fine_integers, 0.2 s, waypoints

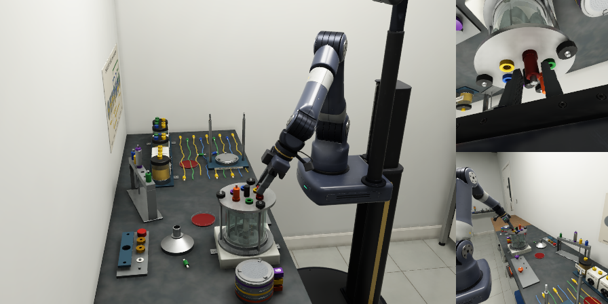R 414 370 1088, 48 -6 -87, 13 99 0, 30. Base. Camera 673 1534 1713, -12 -91 -39, -99 13 0
41418,36952,108835,1728,26272,-465,2976,0,0,0

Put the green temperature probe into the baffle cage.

41771,36697,112767,1685,26313,-418,2976,0,7,-1
